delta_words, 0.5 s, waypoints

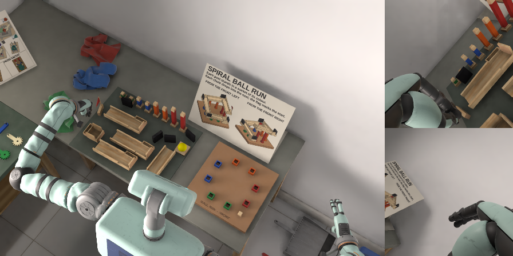R 485 1457 476, 2 82 57, 2 -57 82, 81, tips 13 -10 103, 18 89 104, 3 90 105. L -424 1586 953, -3 100 1, -52 0 -85, 0, tips 9 -38 103, 16 -39 105, 4 -43 106. Base. Camera 2501, 1 87 49, 100 -1 0

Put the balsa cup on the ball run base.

R right 0 tipaway 0t500500500i500500500m500500500 L right 1 down 108 near 1 tipaway 9 ccw 2 tipleft 16 open 73t503541501i502457501m500461500 B500500500
